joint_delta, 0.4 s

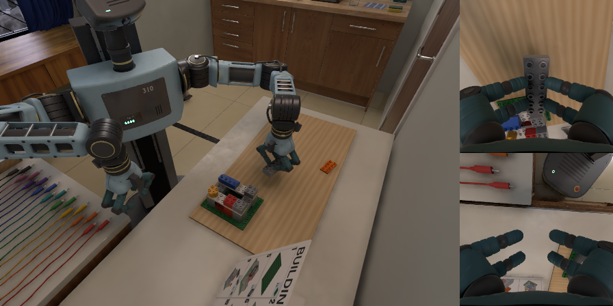R joints 126 43 -113 120 -66 80 129, 385 -132 887, 0 0 -100, -50 86 0, 32, tips 19 -24 109, 19 24 109, -19 24 109, -19 -24 109. L joints 82 60 -70 101 -92 103 50, 476 292 859, 0 1 -100, 99 16 0, 20, tips 19 18 109, 19 -18 109, -19 -18 109, -19 18 109. Torso joints 541. Base. Camera 870 -122 1451, -61 38 -69, 54 84 -2

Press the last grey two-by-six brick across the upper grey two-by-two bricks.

R500501500501500500500501t500500500i500500500m500500500r500500500 L521269480396470506750485t500493495i500511493m500511493r500490493 B500500500
